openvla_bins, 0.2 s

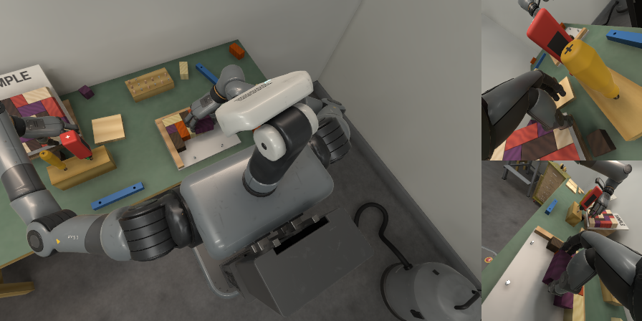R -140 -135 924, -13 40 91, -92 28 -26, 67, tips 17 5 124, 27 88 125, 6 89 124, -13 42 57. L -600 -72 840, -13 23 96, -90 38 -22, 45, tips 17 -16 124, 26 -78 125, 6 -78 125, -13 -40 66. Base. Camera 905, 10 -40 -91

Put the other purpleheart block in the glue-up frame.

121 140 127 129 118 109 140 127 129 128 128 128 128 128 128 128 128 128 128 98 149 134 136 125 132 121 128 128 128 128 128 128 128 128 128 128 128 128 128 128 128
